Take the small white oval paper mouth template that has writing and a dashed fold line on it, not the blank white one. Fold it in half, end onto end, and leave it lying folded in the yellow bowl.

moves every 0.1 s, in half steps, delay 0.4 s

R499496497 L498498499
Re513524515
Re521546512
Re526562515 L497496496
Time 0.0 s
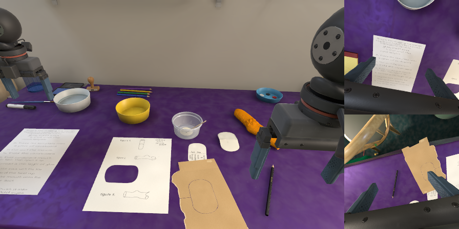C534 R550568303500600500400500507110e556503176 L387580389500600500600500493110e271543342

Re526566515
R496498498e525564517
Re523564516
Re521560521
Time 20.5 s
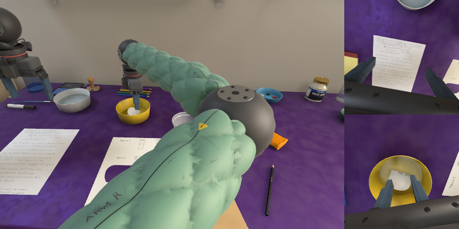C534 R464607420500600500500500400038e523543307 L387580389500600500600500493110e271542342

R499496497
R496498498
R495516497501498498500
R493536497501496498500
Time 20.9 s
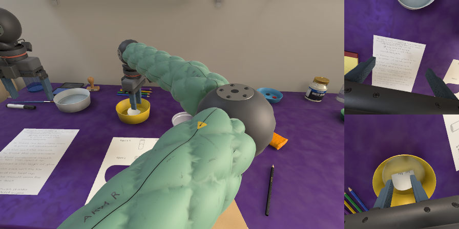C534 R464607420499600500472500404038e523542307 L387580389500600500600500493110e271542342

R495544496e487526514
R497538496e487522514
R497530496e483518516
R497524496e483520516
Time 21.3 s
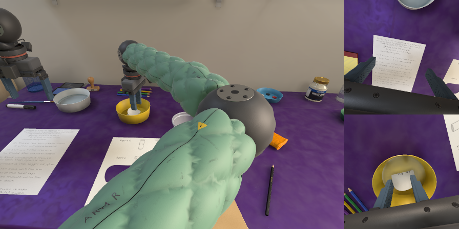C534 R464611420500600500473500404038e522544307 L387580389500600500600500493110e271542342

R498510499
hold
hold
R498506499500500500500
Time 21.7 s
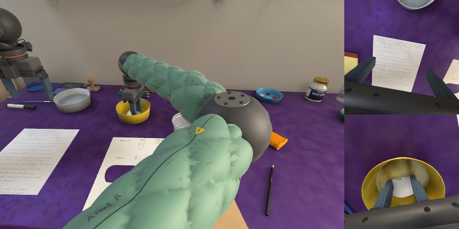C534 R463618419500600500474500403038e522546307 L387580389500600500600500493110e271543342

hold
hold
R499488497
R499468497
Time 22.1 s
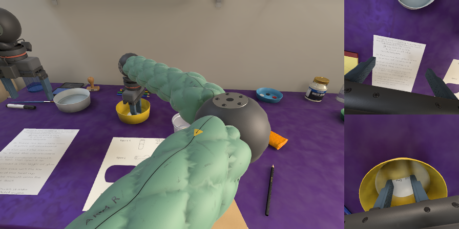C534 R463618420500600500474500403038e522547308 L387580389500600500600500493110e271542342

R498444499
R497428496500500500508
R498412490e491470505
R497404483500500500540e496466498
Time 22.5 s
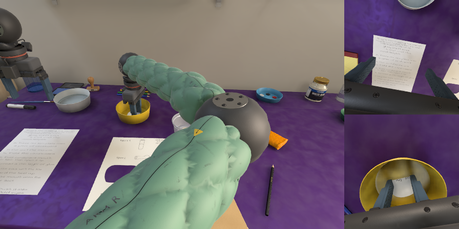C534 R464616420500600500474500403038e522546307 L387580389500600500600500493110e271542342

R495404469e504468491
R490412455500500500540e509472486
R491418449500500500532e509470486
R493422450
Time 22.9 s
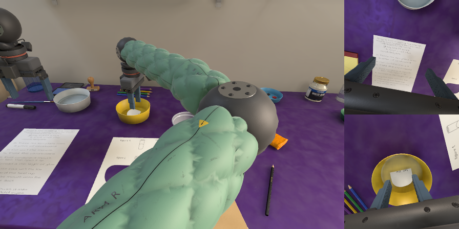C534 R463599418500600500474500403067e523538306 L387579389500600500600500493110e271542342

R494448466
hold
R496498498
hold
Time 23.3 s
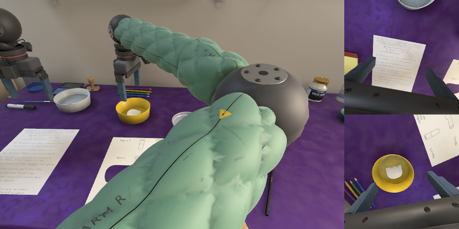C534 R462583409500600501474500403110e528531300 L387580389500600500600500493110e271542342

hold
hold
hold
R499496497
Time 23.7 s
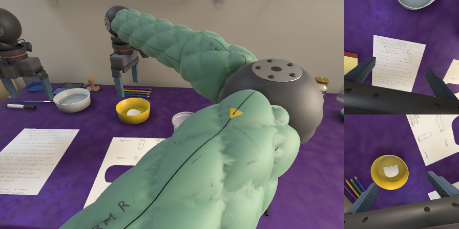C534 R462580407500600500474500404110e528530299 L387580389500600500600500493110e271542342

hold
hold
hold
hold
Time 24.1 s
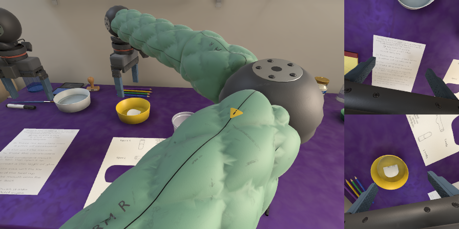C534 R462580407500600500474500404110e529530299 L387580389500600500600500493110e271542342

hold
hold
hold
hold
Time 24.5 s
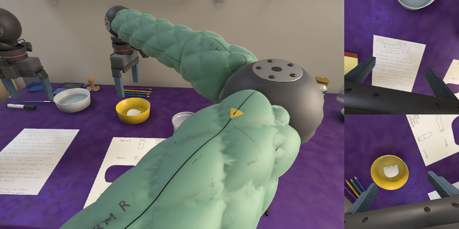C534 R462580407500600500474500403110e529530299 L387580389500600500600500493110e271542342

hold
hold
hold
hold
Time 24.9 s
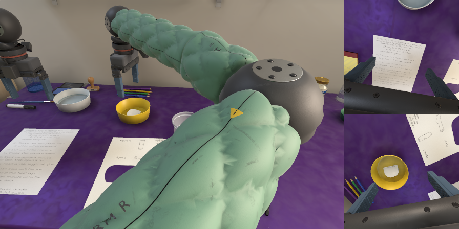C534 R462580407500600500474500403110e529530299 L387580389500600500600500493110e271542342

done
